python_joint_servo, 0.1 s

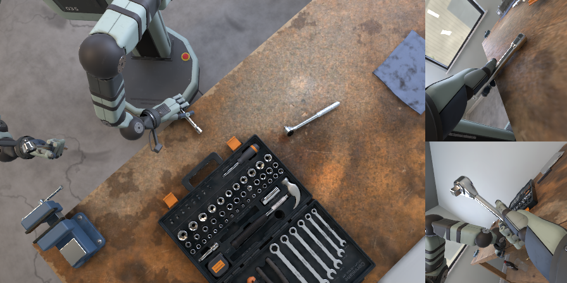R joints 69 42 91 83 -18 -60 8, 479 -36 172, -68 66 32, 68 73 -5, 0, tips 54 81 66, 19 36 48, 4 36 44, -10 35 41. L joints 120 -14 12 102 47 -55 123, 363 247 -28, -16 19 -97, 67 -70 -25, 0, tips 54 -81 66, 19 -55 81, 4 -47 74, -11 -54 81. Torso joints 726. Camera 568 378 984, -11 -1 -99, -6 100 0
right.servo_j([1.203, 0.729, 1.586, 1.444, -0.307, -1.040, 0.147])
right.gripper.move(0.000)
right.move_thumb(0.054, 0.081, 0.066)
right.move_index(0.019, 0.036, 0.048)
right.move_middle(0.004, 0.036, 0.044)
right.move_ring(-0.010, 0.035, 0.041)
left.servo_j([2.088, -0.243, 0.208, 1.782, 0.827, -0.968, 2.141])
left.gripper.move(0.000)
left.move_thumb(0.054, -0.081, 0.066)
left.move_index(0.019, -0.055, 0.081)
left.move_middle(0.004, -0.047, 0.074)
left.move_ring(-0.011, -0.054, 0.081)
torso.move(0.726)

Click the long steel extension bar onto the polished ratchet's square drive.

right.servo_j([1.206, 0.730, 1.584, 1.445, -0.306, -1.040, 0.145])
right.move_thumb(0.054, 0.080, 0.067)
right.move_index(0.019, 0.038, 0.047)
right.move_middle(0.004, 0.038, 0.044)
right.move_ring(-0.010, 0.037, 0.039)
left.servo_j([2.093, -0.239, 0.210, 1.793, 0.825, -0.963, 2.142])
left.move_index(0.019, -0.052, 0.078)
left.move_middle(0.004, -0.046, 0.072)
left.move_ring(-0.011, -0.051, 0.079)
